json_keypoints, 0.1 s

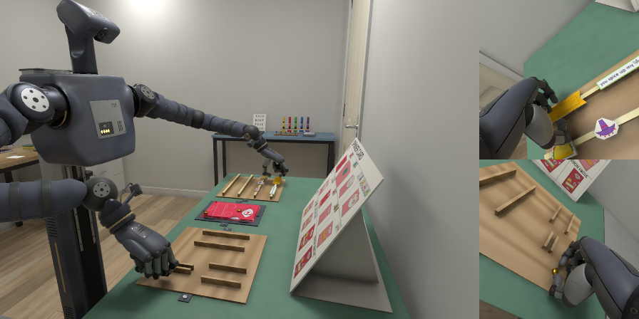R 442 -268 6, 0 0 -100, 100 7 0, 7, tips 18 31 107, 18 63 108, 6 44 74, -10 40 66, -22 39 60. L 572 444 28, 2 0 -100, -100 -7 -2, 19, tips 17 -24 106, 17 -71 107, 6 -43 74, -10 -41 66, -22 -39 60. Camera 798 -727 412, -31 92 -24, 95 31 -2
{"right": {"points": [442.1, -267.5, 126.1, 428.4, -268.5, 6.1, 455.5, -266.5, 6.1], "thumb": [17.8, 31.0, 106.7], "index": [17.8, 62.8, 107.6], "middle": [6.4, 43.7, 74.2], "ring": [-10.2, 40.3, 65.6], "little": [-21.6, 38.8, 59.7]}, "left": {"points": [569.4, 443.9, 147.9, 552.4, 442.3, 27.6, 591.0, 444.9, 28.3], "thumb": [17.1, -23.5, 106.5], "index": [17.0, -70.9, 107.5], "middle": [6.5, -43.4, 74.1], "ring": [-10.1, -40.5, 66.3], "little": [-21.5, -39.3, 59.7]}}

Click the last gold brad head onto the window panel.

{"right": {"points": [442.2, -267.4, 120.0, 430.2, -268.4, 0.0, 453.9, -266.6, -0.1], "thumb": [17.8, 35.0, 105.7], "index": [18.8, 58.9, 107.6], "middle": [6.4, 43.7, 74.3], "ring": [-10.3, 40.3, 65.8], "little": [-21.2, 38.9, 59.0]}, "left": {"points": [569.3, 444.2, 147.8, 552.3, 442.5, 27.5, 590.8, 445.1, 28.2], "thumb": [16.9, -23.8, 106.5], "index": [17.0, -70.9, 107.4], "middle": [6.5, -43.4, 74.2], "little": [-21.1, -39.3, 59.5]}}
